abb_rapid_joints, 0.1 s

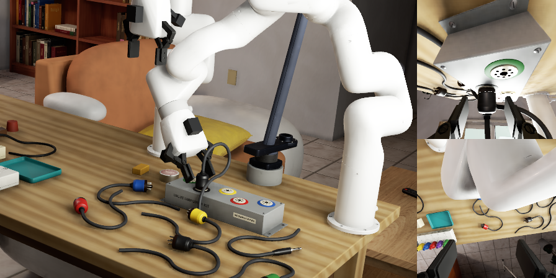R joints 47 -15 -9 111 -2 84 -141, 381 -93 1139, 0 0 -100, 0 100 0, 89. L joints 100 29 -40 114 -5 78 -34, 297 24 872, 6 65 -76, -100 9 0, 58. Camera 1468 1117 1425, -71 -65 -28, -69 72 8
T_ROB_R: MoveAbsJ [46.7,-15.3,-8.6,111.0,-2.3,84.1,-141.4], vmax, fine, tool0;
T_ROB_R: g_MoveTo 89.0;
T_ROB_L: MoveAbsJ [100.2,28.8,-39.9,113.5,-5.2,77.8,-34.1], vmax, fine, tool0;
T_ROB_L: g_MoveTo 58.2;

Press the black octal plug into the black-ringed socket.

T_ROB_L: MoveAbsJ [104.3,31.0,-44.6,112.0,-2.4,79.0,-36.5], vmax, fine, tool0;
T_ROB_L: g_MoveTo 61.8;
